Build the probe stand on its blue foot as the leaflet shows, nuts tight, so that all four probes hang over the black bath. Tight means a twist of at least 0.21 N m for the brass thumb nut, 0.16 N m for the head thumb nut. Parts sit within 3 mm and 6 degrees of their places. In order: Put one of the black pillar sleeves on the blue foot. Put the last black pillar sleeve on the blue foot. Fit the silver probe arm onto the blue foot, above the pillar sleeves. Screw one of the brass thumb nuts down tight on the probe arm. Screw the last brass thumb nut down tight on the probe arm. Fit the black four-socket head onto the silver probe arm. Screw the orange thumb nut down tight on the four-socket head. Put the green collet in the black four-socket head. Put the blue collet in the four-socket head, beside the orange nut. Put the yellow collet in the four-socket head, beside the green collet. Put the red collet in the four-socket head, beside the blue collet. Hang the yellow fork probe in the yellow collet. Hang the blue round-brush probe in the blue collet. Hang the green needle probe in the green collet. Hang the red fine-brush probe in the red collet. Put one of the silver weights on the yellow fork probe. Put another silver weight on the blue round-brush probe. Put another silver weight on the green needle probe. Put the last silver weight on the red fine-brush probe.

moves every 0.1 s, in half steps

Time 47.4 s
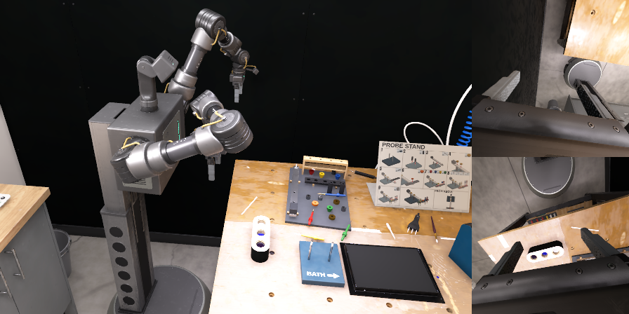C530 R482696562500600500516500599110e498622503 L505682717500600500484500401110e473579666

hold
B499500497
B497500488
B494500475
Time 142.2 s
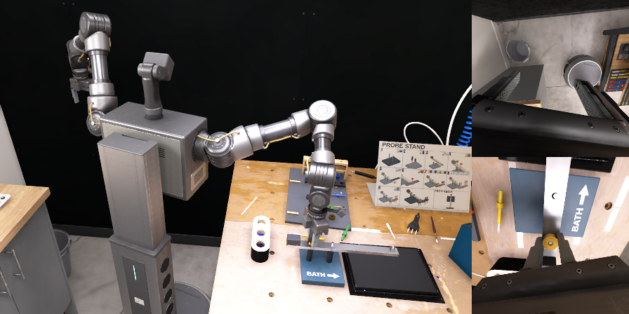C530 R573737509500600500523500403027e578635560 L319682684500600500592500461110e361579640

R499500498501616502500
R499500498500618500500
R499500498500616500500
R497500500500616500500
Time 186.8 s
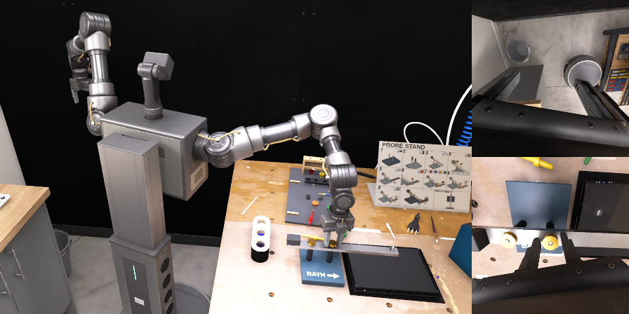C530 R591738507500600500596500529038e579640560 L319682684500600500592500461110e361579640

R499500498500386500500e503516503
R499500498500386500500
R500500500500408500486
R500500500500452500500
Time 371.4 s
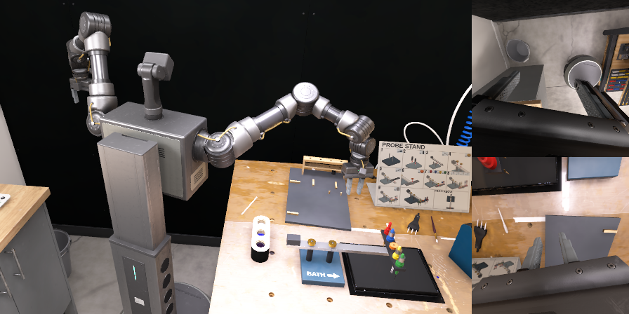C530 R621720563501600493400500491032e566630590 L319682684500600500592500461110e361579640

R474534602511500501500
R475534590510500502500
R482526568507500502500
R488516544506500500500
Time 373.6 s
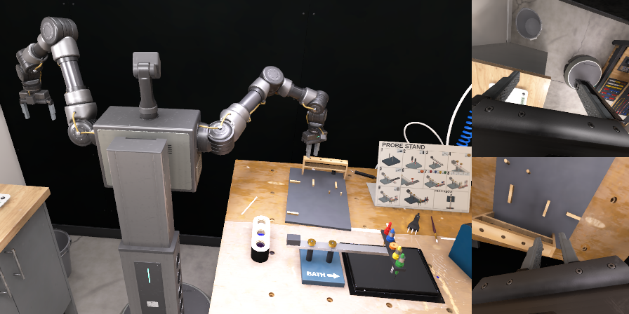C530 R595726647500600500409500458032e538633644 L282682642500600500600500494110e336579615

R505502496 L505498503 B516500499
B530500499
B542500498
B552500498
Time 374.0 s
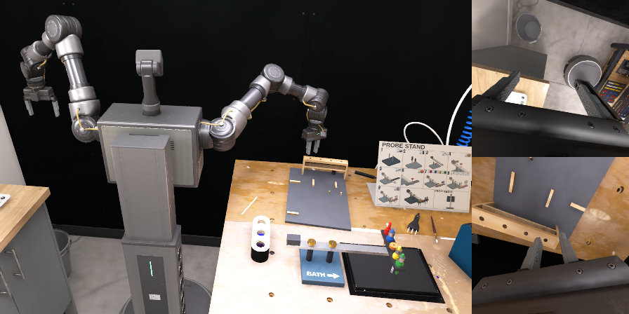C530 R596726656500600501409500459032e539632655 L283681652500600501600500494110e337579626

L499504508 B559500498
B563500498
B563500498
B562500499
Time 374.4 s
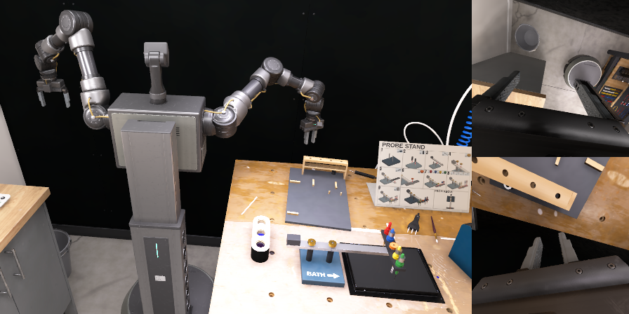C530 R598727683500600500409500459032e541633681 L285682680500600500600500493110e339579653

B559500499
B552500500
B543500500
B531500500
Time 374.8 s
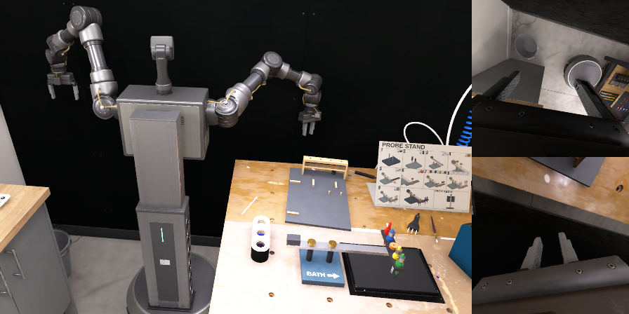C530 R600727706500600500409500459032e542633704 L287682704500600499600500493110e340579675

B518500500
hold
hold
hold
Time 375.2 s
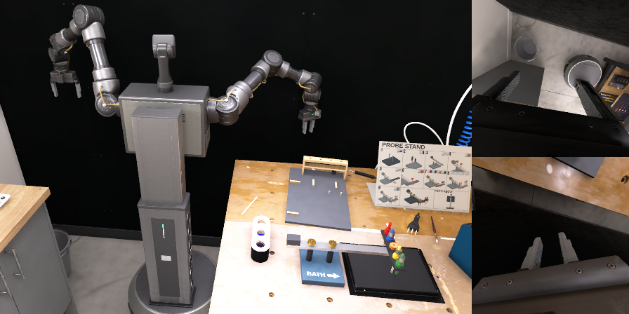C530 R600727710500600500409500459032e543633708 L287682708500600500600500493110e341579680

hold
hold
hold
hold
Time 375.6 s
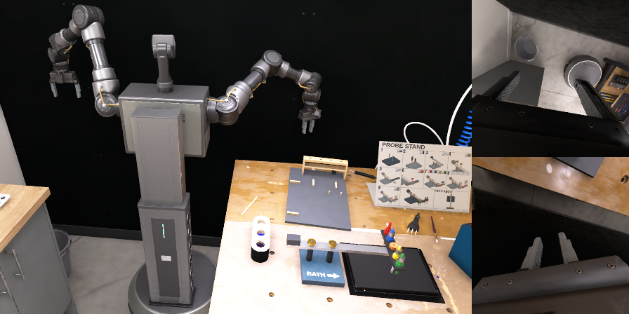C530 R600727710500600500409500459032e543633708 L287682708500600500600500493110e340579680

hold
hold
hold
R508506491494504500505
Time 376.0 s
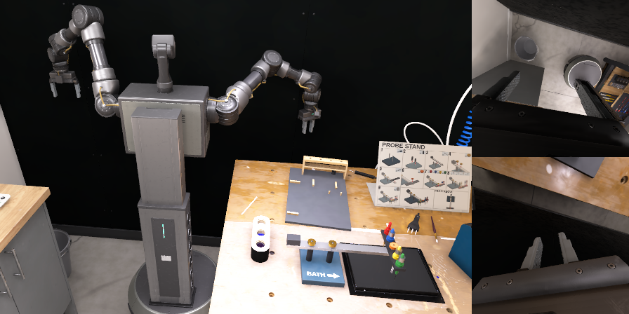C530 R600727710500600501409500459032e542633708 L287682707500600500600500493110e340579680

R519514476489508499500
R533522456483512499500
R544530438476516500500
R554536425469520498500
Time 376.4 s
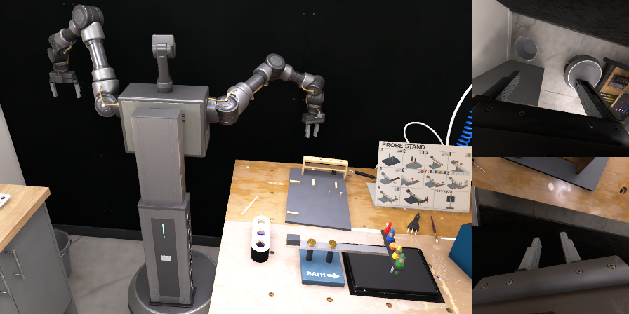C530 R606731702500599488406496467037e548638706 L287682707500600500600500493110e340579680

R559540418466522495500
R560542417465524493500
R562540415467524492500
R562538415465522490500
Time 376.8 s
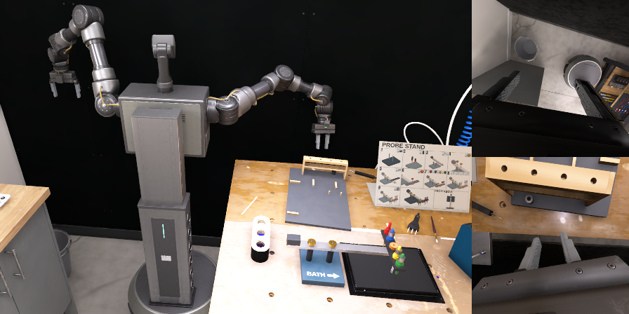C530 R619740684500593464401494485037e559650700 L287682707500600500600500493110e340579680

R559538418467520489500
R554538425470518489500
R543536439474514491500
R524534461485508495500
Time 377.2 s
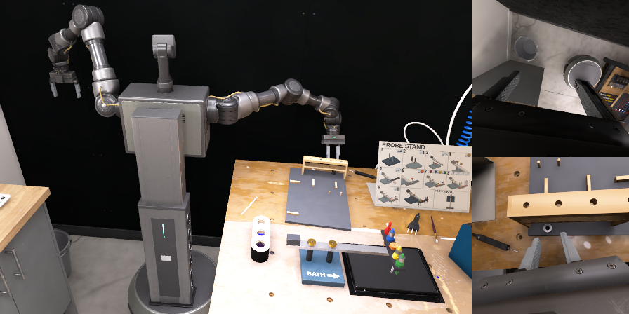C530 R630747668499583444400499499037e569664690 L287682707500600500600500493110e340579680

R510530478
R501518492
R499506498
hold
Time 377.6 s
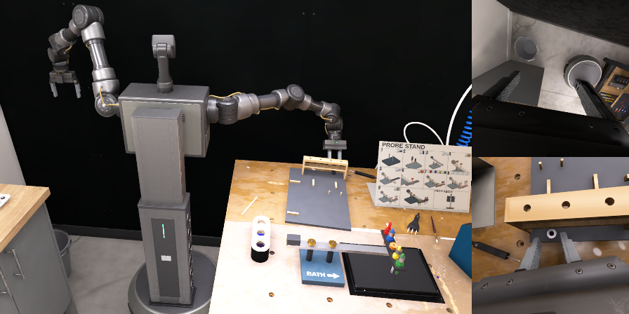C530 R631752665500582442400500500037e570668687 L287682707500600500600500493110e340579680

hold
R499510493
R497522487
R497528481
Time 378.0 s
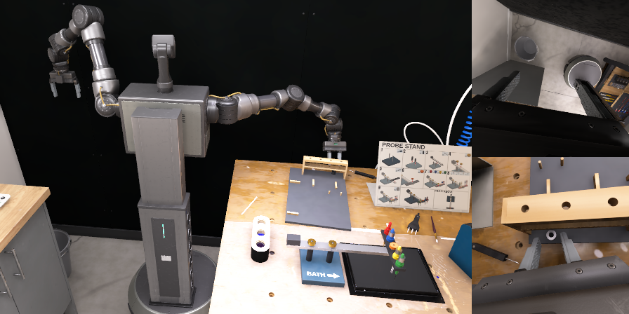C530 R631753665500582442400500500037e570669687 L287682707500600500600500493110e340579680

R497528481502500499500
R499526480
R498520486
R501510492
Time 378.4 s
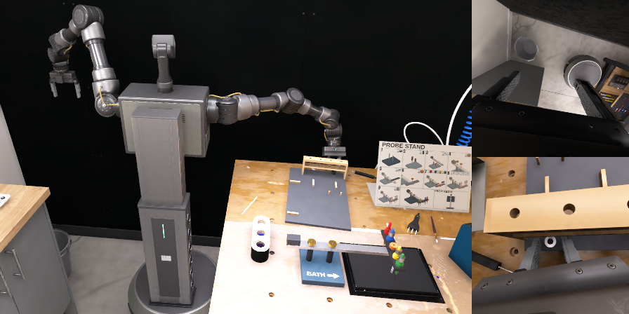C530 R631759660500582443400500500037e570672687 L287682707500600500600500493110e340579680

hold
R500500500
R499500498500500500480
hold
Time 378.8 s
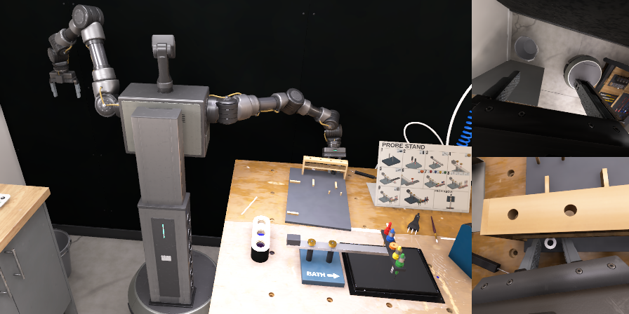C530 R631760660500582443400500500037e570673687 L287682707500600500600500493110e340579680

R500500500
hold
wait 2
R498498501
R499488508
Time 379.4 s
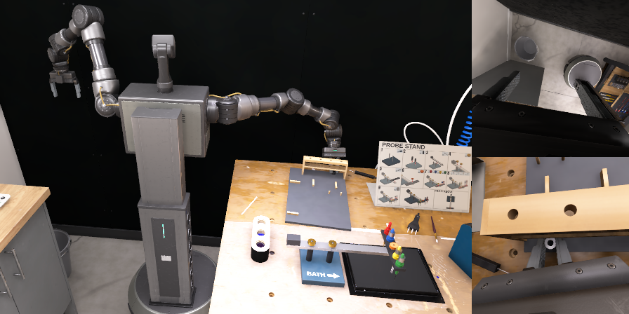C530 R630760660500582443400500500019e570673687 L287682707500600500600500493110e340579680

R500476516
R500464524
R499458527
R501464526
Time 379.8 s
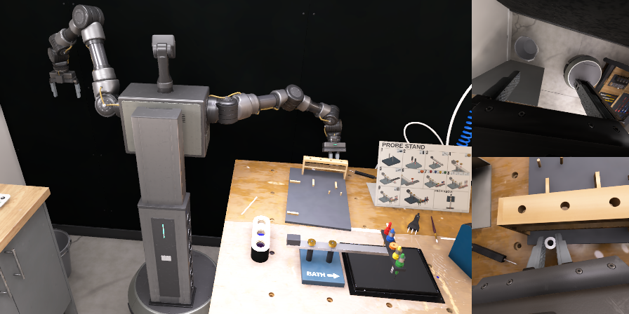C530 R630753665500582443400500500019e569668689 L287682707500600500600500493110e340579680

R501472520
R501486510
hold
hold
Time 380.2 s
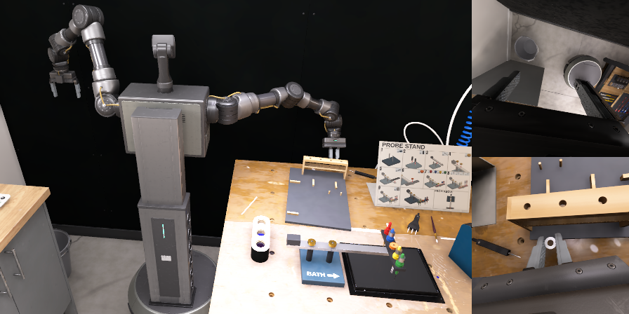C530 R631750667500582443400500500019e569665689 L287682707500600500600500493110e340579680

hold
R496484498
R493468498
R489446496e484464519
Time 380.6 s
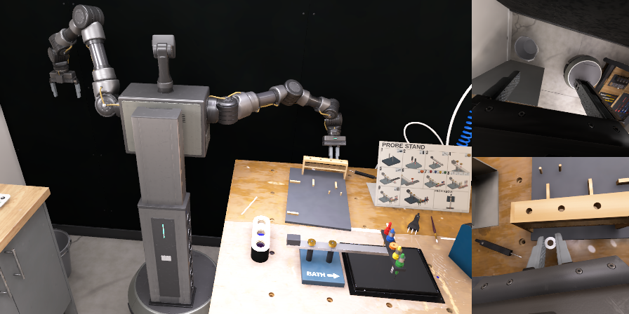C530 R630746667500582443400500500019e568663691 L287682707500600500600500493110e340579680

R484428493e478454524
R477414491
R468414488
R455434481
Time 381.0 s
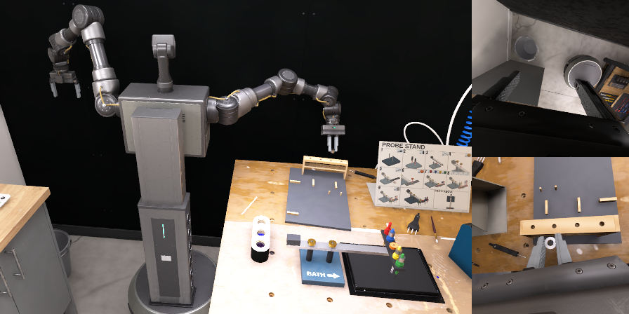C530 R624729665500582443400501500019e562652697 L287682707500600500600500493110e340579680

R444460474
R452478478
R467486486
R485494492
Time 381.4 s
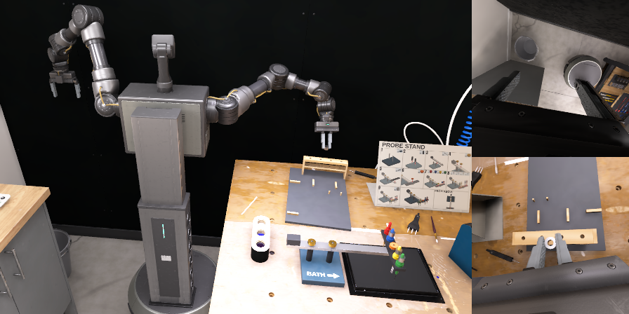C530 R616724661500582443400501500019e553648705 L287682707500600500600500493110e340579680

hold
hold
hold
B500500499
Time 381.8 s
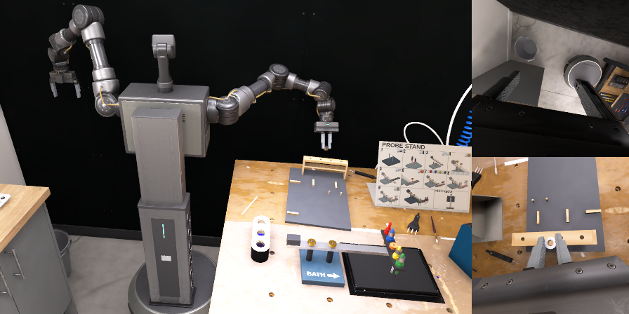C530 R616724661500582443400500500019e552648706 L287682707500600500600500493110e340579680

B500500491
B500500479
B500500474
R502502496 B500500482
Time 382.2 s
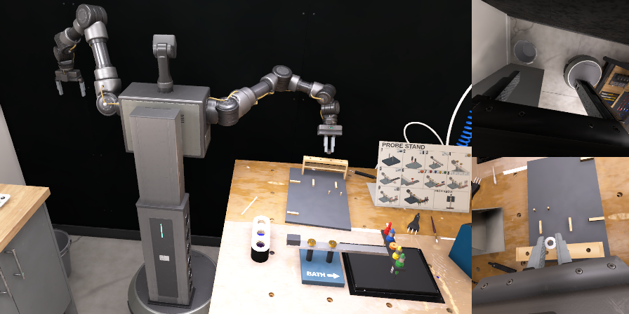C530 R617724651497582443400500505019e556648699 L291682714500600500599500488110e343579684

R500500500
B500500499
B500500497
B500500495
